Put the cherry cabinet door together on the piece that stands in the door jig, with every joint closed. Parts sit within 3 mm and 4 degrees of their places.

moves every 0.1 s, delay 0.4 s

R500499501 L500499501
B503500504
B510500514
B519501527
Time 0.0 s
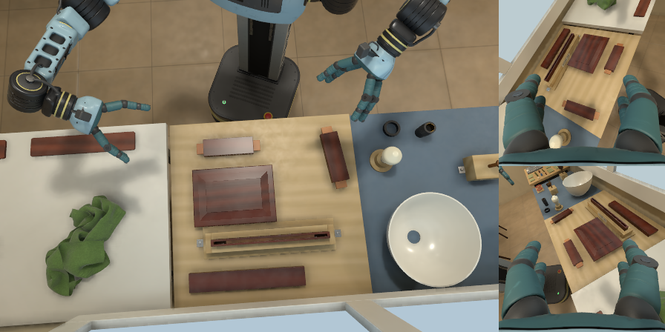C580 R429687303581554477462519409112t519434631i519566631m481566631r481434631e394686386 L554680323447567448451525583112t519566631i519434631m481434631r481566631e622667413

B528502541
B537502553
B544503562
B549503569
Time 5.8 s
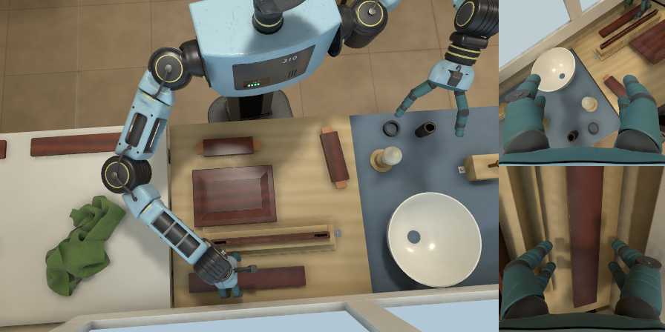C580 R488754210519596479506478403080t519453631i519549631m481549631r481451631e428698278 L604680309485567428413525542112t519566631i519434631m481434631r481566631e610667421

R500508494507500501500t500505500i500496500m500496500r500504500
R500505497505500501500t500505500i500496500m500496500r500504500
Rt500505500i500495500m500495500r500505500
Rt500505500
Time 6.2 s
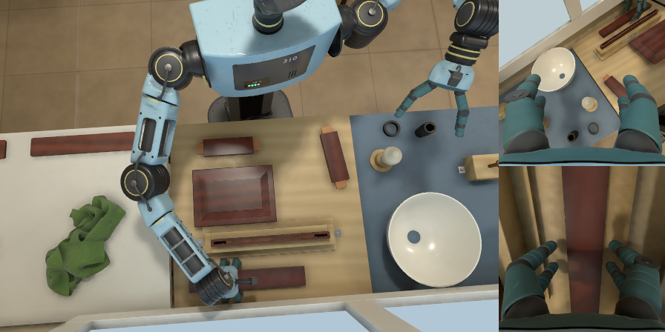C580 R488760207518598496507494400070t519459631i519545631m481545631r481455631e440698274 L604680309485567428413525542112t519566631i519434631m481434631r481566631e610667422

Rt500500501i500495500m500495500r500505500
Rt500499500i500495500m500495500r500505500
R500500501i500495500m500495500r500505500
Ri500495500m500495500r500505500
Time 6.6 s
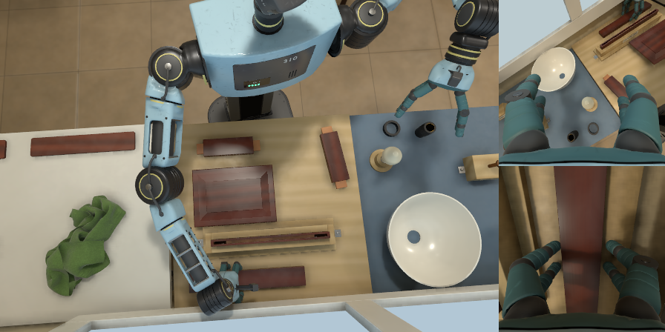C580 R488761205517598501507500400060t519464631i519540631m481540631r481460631e445698273 L604680309485567428413525542112t519566631i519434631m481434631r481566631e610667422

Ri500501500m500495500r500505500
Ri500499500m500499500r500501500
Rt500514498i500480496m500480496r500520496
Rt500527493i500460486m500462486r500539486
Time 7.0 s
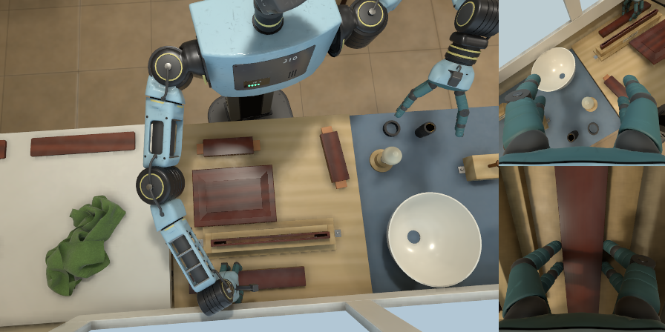C580 R488761205517599501507500400056t519464631i519536631m481535631r481465631e445698273 L604680309485567428413525542112t519566631i519434631m481434631r481566631e610667422

Rt500535487i500449475m500450474r500551474
R499495503499500499500 Lt500488500i500512500m500512500r500488500
R499488506497500499500m500452475r500549475 Lt500491503i500514504m500514504r500486504
R498481510493500499500t500532488 Lt500497500i500503500m500503500r500497500
R498477513488500499500 Lt500498499i500502499m500502499r500498499
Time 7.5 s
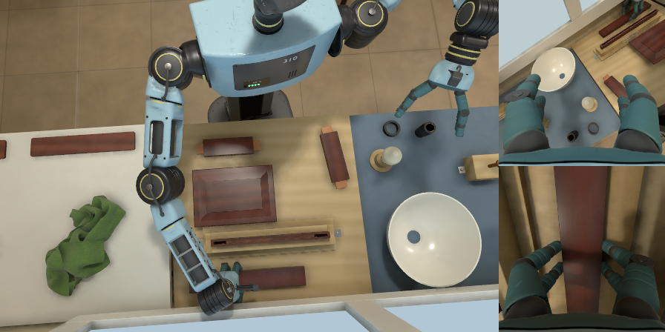C580 R488762205517599501507500400050t519467631i519534631m481532631r481467631e445698273 L604680309485567428413525542112t519566631i519434631m481434631r481566631e610667422

R496471517487500499500 Lt500500498i500499498m500499498r500501498
R494462520490500499500 Lt500498499i500501499m500501499r500499499
R490451522492500499500 Lt500498500i500502500m500502500r500498500
R486441523493499500500 Lt500484502i500524502m500524502r500476502
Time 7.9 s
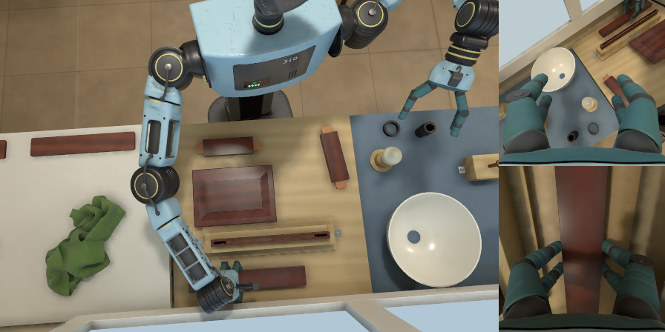C580 R488758207518598496507495400050t519467630i519533631m481531631r481468631e436698274 L604680309485567428413525542100t519559632i519443633m481443633r481557633e610667422

R483435526491498501500 Lt500497500i500502500m500502500r500498500
R482432527488498502500 Lt500487501i500519501m500519501r500481501
R484431529485498502500 Lt500506499i500491498m500491498r500509498
R487431530483498502500
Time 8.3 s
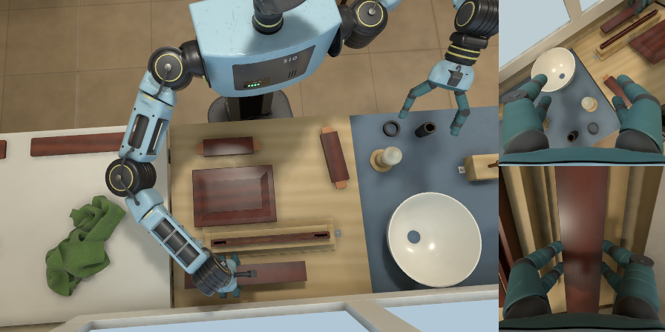C580 R486745213518597484506482402050t519467630i519533631m481531631r481468631e423694279 L604680309485567428413525542095t519556631i519444632m481444632r481556632e610667421

R492432533482497501500
R497433535481496500500
R502434537481495499500
R508436539482494498500
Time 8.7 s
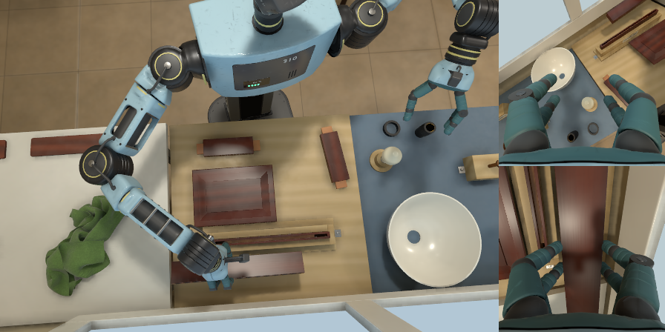C580 R481723221517594470509468406050t519467630i519533631m481531631r481468631e411686284 L604680309485567428413525542078t519548632i519455633m481455633r481545633e610667421

R514441540484494498500
R520448539486494497500
R522458535489494496500
R521469528492495496500
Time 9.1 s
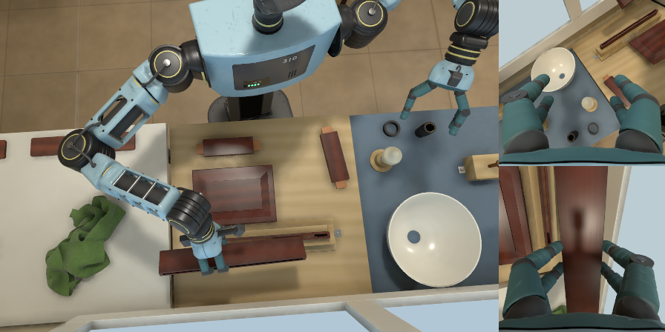C580 R480701232518585451513448416050t519467630i519533631m481531631r481468631e404680290 L604680309485567428413525542091t519554632i519446631m481446631r481554631e610667421

R516479520495496497500
R509489511498498498500
hold
R501498502
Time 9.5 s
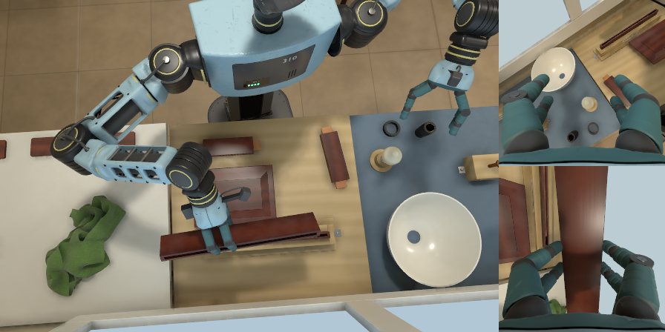C580 R486685244525575439517435426050t519467630i519533631m481531631r481468631e405677289 L604680309485567428413525542091t519554632i519446631m481446631r481554631e610667421

hold
hold
hold
hold
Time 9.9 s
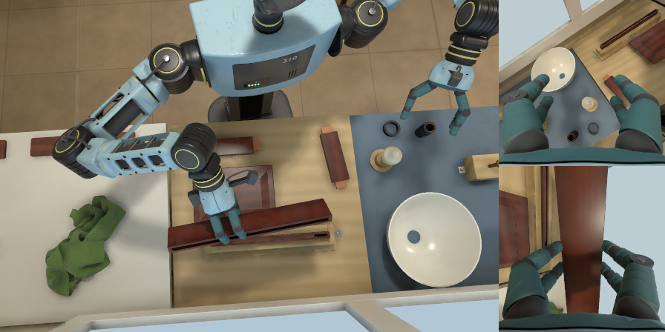C580 R490681248528573438517433428050t519467630i519533631m481531631r481468631e407676287 L604680309485567428413525542091t519554632i519446631m481446631r481554631e610667421

L499499502
hold
L499499502
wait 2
R499498501 L499498502
R499494501e498493501 L499495502e499495500
R499489502e498488502 L499489502e500490500
R499482502e499482501 L500483501e500483500
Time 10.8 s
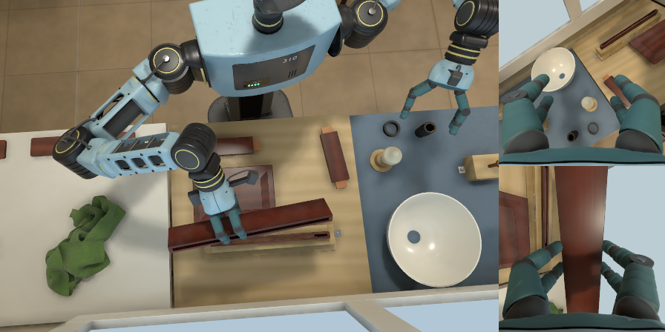C580 R490681248528573438517433428050t519467630i519533631m481531631r481468631e407676287 L604680309485567428413525542091t519554632i519446631m481446631r481554631e610667422

R500476502e500478500 L500477501e501478499
R500471501e501474499 L499472501e501475499
R500469501e501473499 L499469501e502474498
R499470501e501474499 L499471501e502474499
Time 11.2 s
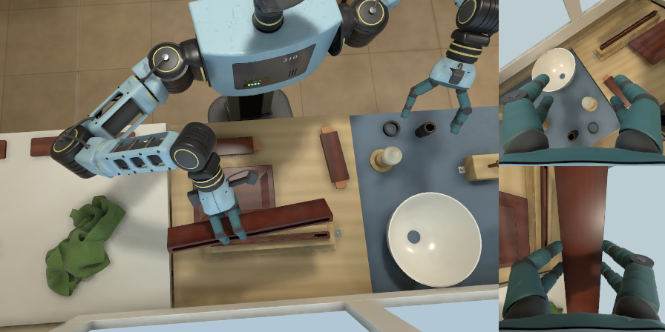C580 R490678248528573438517433428050t519467630i519533631m481531631r481468631e407673287 L603677309485567428413525542091t519554632i519446631m481446631r481554631e610664422

R499470502e500473500 L500471501e501473499
R499471501e500473500 L499472501e500473500
R499475501e499475501 L499474501e500474500
R499475501e499475500 L499474501e500475500
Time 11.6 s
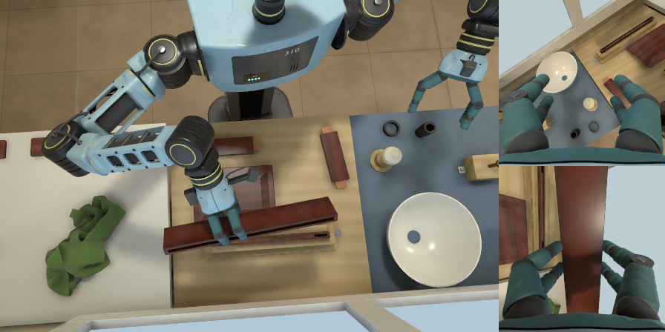C580 R490669248528573438517433428050t519467630i519533631m481531631r481468631e407664287 L603667309485568428413525542091t519554632i519446631m481446631r481554631e611656421

R499475501e499475500 L500475501e500475500
R499472502e500474500 L500473501e501475500
R499473502e500474500 L499474502e500474500
R500472502e500473500 L499473502e500472500
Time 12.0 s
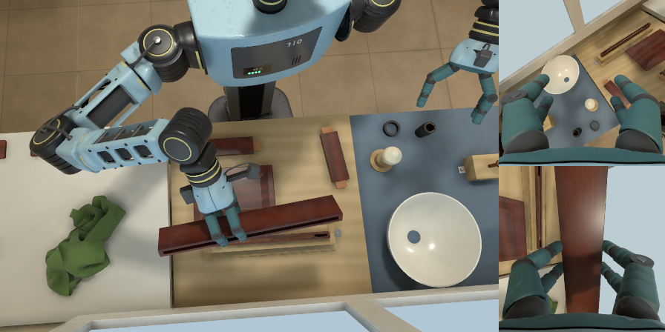C580 R490660248528573438517433428050t519467630i519533631m481531631r481468631e407655287 L603658309485567428413525542091t519554632i519446631m481446631r481554631e611647421

R500470501e500471500 L499471502e500471500
R499469501e500470500 L499470501e500470500
R499470501e499471501 L499470501e500470500
R499470501e499471501 L499470501e500471500
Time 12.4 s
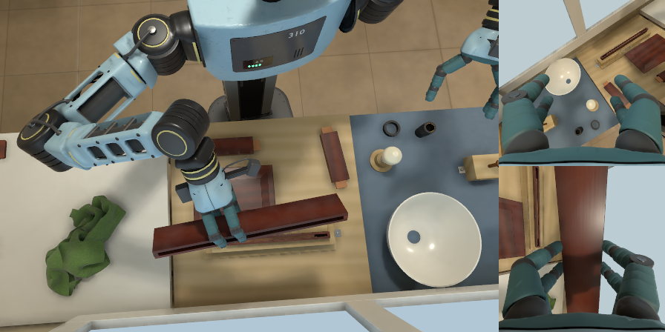C580 R490651248528573438517433428050t519467630i519533631m481531631r481468631e407647287 L603650309485567428413525542091t519554632i519446631m481446631r481554631e611639421

R499473502e499473501 L500473501e500473500
R499473502e500474500 L500474501e500474500
R499474502e500475500 L500475501e500475500
R500475501e500476500 L499476501e500476500
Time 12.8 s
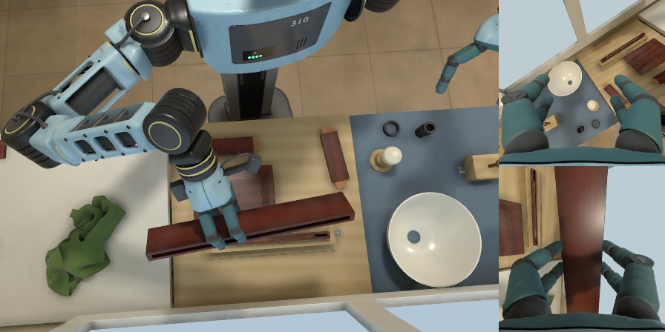C580 R490641248528573438517433428050t519467630i519533631m481531631r481468631e407637287 L603640309485567428413525542091t519554632i519446631m481446631r481554631e611629421

R500477501e500477500 L499477502e500477500
R499476501e499476501 L499477502e499475501
R499477502e498475502 L499478502e498474502
R499481502e497479502 L499481502e498477502
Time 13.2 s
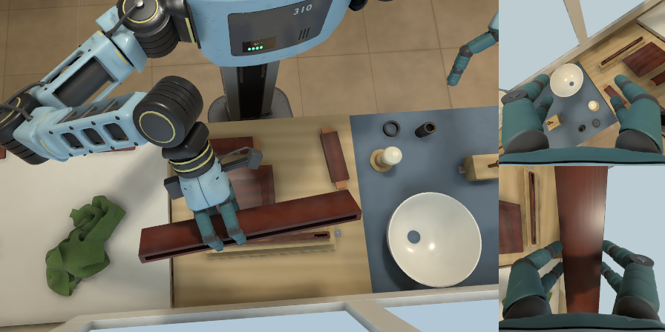C580 R490633248528573438517433428050t519467630i519533631m481531631r481468631e407628287 L604632309485567428413525542091t519554632i519446631m481446631r481554631e611620421

R499487502e498486502 L499487501e499483501
Le500492500
hold
hold
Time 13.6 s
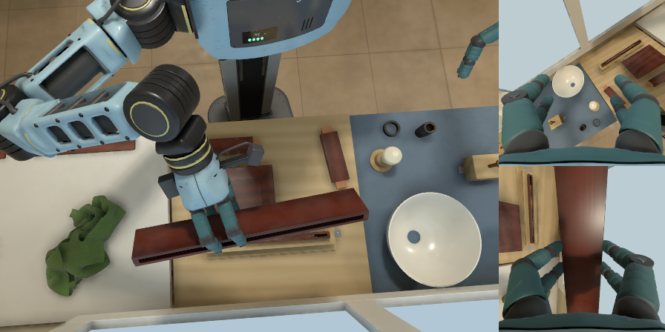C580 R490626248528573438517433428050t519467630i519533631m481531631r481468631e407620287 L603625309485567428413525542091t519554632i519446631m481446631r481554631e610612422

hold
hold
L497506495505499499500
L494514487510497499500
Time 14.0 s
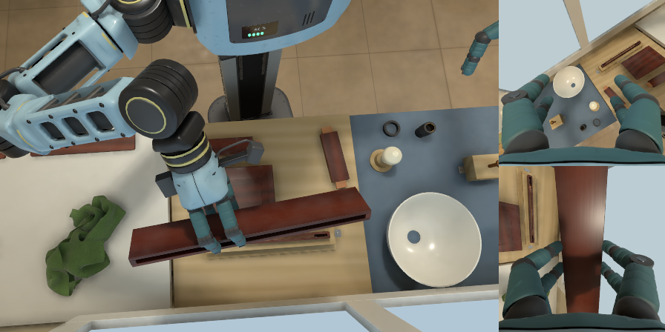C580 R490625248528573438517433428050t519467630i519533631m481531631r481468631e407619287 L603623309485567428413525542091t519554632i519446631m481446631r481554631e610610422

L489528475517494499500
L486541467521492499500
L482553463521490500500
L479562464518489501500e549524415
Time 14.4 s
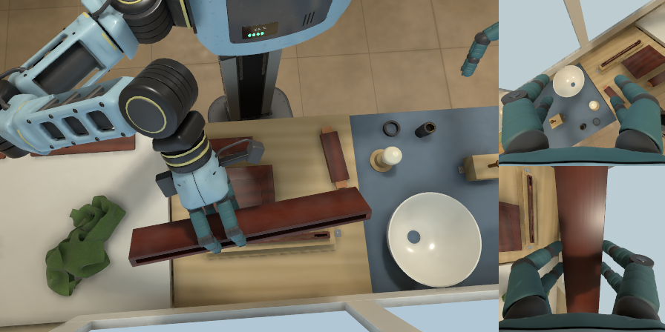C580 R490624248528573438517432428050t519467630i519533631m481531631r481468631e407619287 L603625308486571431412524542091t519554631i519446631m481446631r481554631e612608419

L478567469514487502500
L478569475510486502500
L478571482507485503500
L477573488505486503500
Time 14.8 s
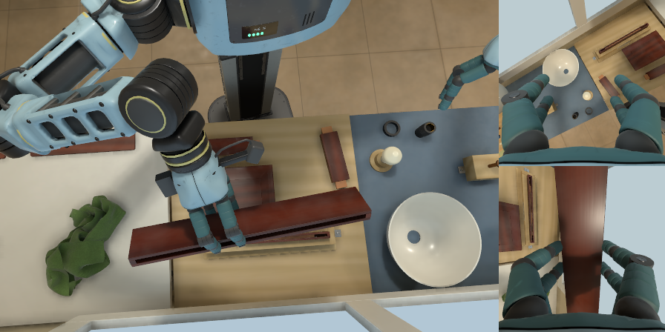C580 R490625248528573438517433428050t519467630i519533631m481531631r481468631e407619287 L598641296492586449409514538091t519554631i519446631m481446631r481554631e627604396

L475575494504486502500
L475575499503487502500
L475576504501487502500
L477576508499487503500
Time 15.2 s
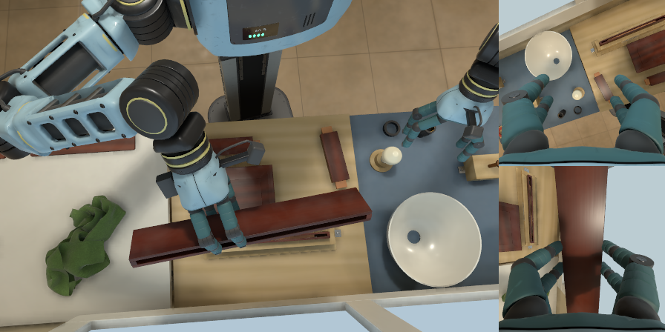C580 R490624248528573438517433428050t519467630i519533631m481531631r481468631e407619288 L592665289496591458403507525092t519554631i519446631m481446631r481554631e635630375

L478576514497488503500
L479575519496488503500
R500499502 L479574525495488503500
L479573528494488502500e483527520
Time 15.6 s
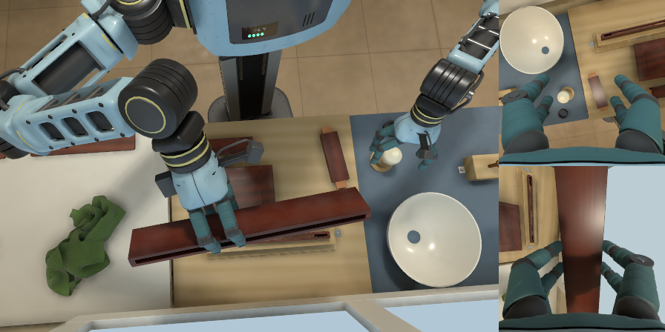C580 R490624248528573438517433428050t519467630i519533631m481531631r481468631e407619288 L584691288500592460401504510092t519554631i519446631m481446631r481554631e631646371

L480572532492489502500
L481570535492490502500
L483567536492491503500
L485563534494492503500e469527535
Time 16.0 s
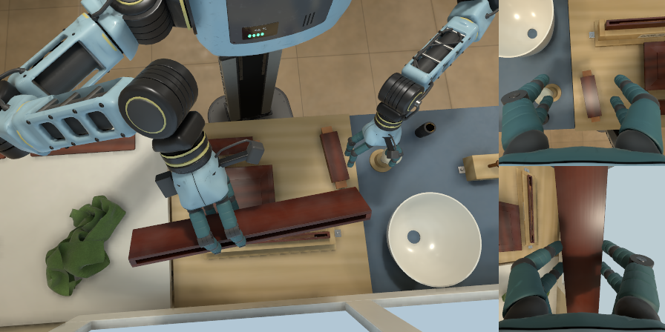C580 R490624248528573438517433428050t519467630i519533631m481531631r481468631e407619288 L578715294503590456400501495092t519554631i519446631m481446631r481554631e626656376

L489552526496494503500e467525532
L493540517e470521526
L496524509
L498512504
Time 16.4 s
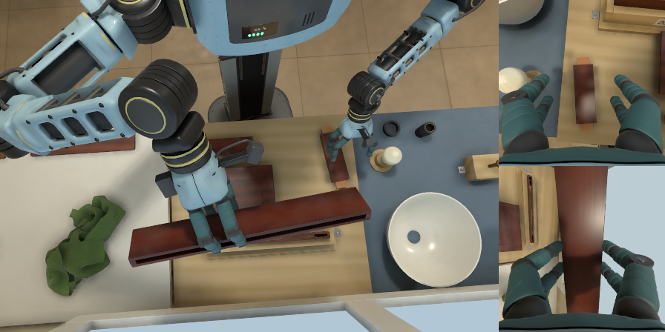C580 R490625248528573438517433428050t519467630i519533631m481531631r481468631e407619288 L572738305506585448401497484092t519554631i519446631m481446631r481554631e618664385

hold
hold
hold
hold
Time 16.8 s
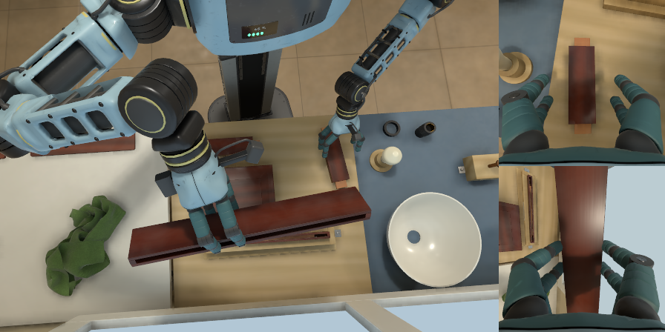C580 R490625248528573438517433428050t519467630i519533631m481531631r481468631e407619287 L570748309506585447402495481092t519554631i519446631m481446631r481554631e610670392

L501505498504499500500t500496500i500505500m500505500r500495500e495506497
L501510494509499501500e490511492
L501515491514499501500e489515485
L501516490516500502500t500496500i500505500m500505500r500495500
L500517492517500502500t500496500i500505500m500505500r500495500
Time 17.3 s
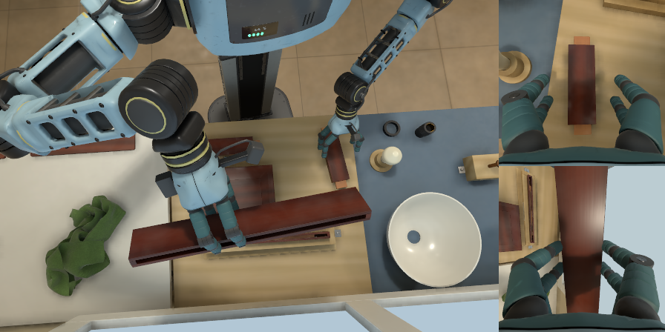C580 R490625248528573438517433428050t519467630i519533631m481531631r481468631e407619287 L570749309506585448402495480090t519553631i519447631m481447631r481553631e610670392

L500516494516500501500t500496500i500505500m500505500r500495500
L500514496514500501500t500496500i500505500m500505500r500495500
L500513497512500501500t500496500i500505500m500505500r500495500
L500512498511500501500t500496500i500505500m500505500r500495500
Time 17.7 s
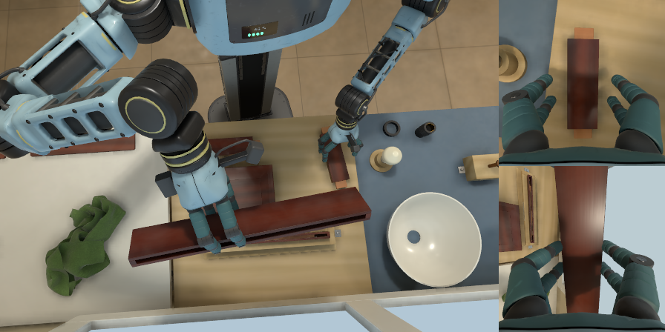C580 R490625248528573438517433428050t519467630i519533631m481531631r481468631e407619287 L571755306505593463402497479079t519548631i519453631m481453631r481547631e606675385

L500511499509500501500t500496500i500505500m500505500r500495500
L500507500t500496500i500505500m500505500r500495500
L500504501503500500500t500496500i500505500m500505500r500495500
Lt500496500i500505500m500505500r500495500
